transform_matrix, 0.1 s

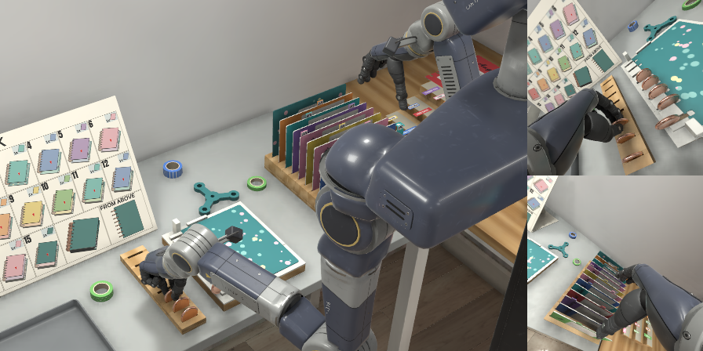R 482 -220 1127, 0 0 -100, 100 0 0, 96, tips 15 -12 123, 21 106 124, 4 106 125, -13 107 122, -28 104 102. L 493 276 838, 0 0 -100, -100 1 0, 3, tips 15 -37 125, 24 -54 126, 6 -55 125, -10 -40 66, -21 -39 60. Base. Camera -526 851 2049, 62 -48 -62, -59 -81 3
right matrix: 0.000 1.000 -0.002 0.482 1.000 0.000 0.000 -0.220 0.000 -0.002 -1.000 1.127; gripper: 0.096; thumb: 0.015 -0.012 0.123; index: 0.021 0.106 0.124; middle: 0.004 0.106 0.125; ring: -0.013 0.107 0.122; little: -0.028 0.104 0.102
left matrix: -0.006 -1.000 0.002 0.493 -1.000 0.006 -0.003 0.276 0.003 -0.002 -1.000 0.838; gripper: 0.003; thumb: 0.015 -0.037 0.125; index: 0.024 -0.054 0.126; middle: 0.006 -0.055 0.125; ring: -0.010 -0.040 0.066; little: -0.021 -0.039 0.060
base: 0.000 0.000 0.000

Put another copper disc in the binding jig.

right matrix: 0.000 1.000 -0.002 0.481 1.000 0.000 0.000 -0.220 0.000 -0.002 -1.000 1.127
left matrix: -0.006 -1.000 0.002 0.493 -1.000 0.006 -0.003 0.276 0.003 -0.002 -1.000 0.846; gripper: 0.001; thumb: 0.017 -0.055 0.119; index: 0.022 -0.049 0.124; middle: 0.006 -0.048 0.122; ring: -0.010 -0.040 0.063; little: -0.021 -0.039 0.058
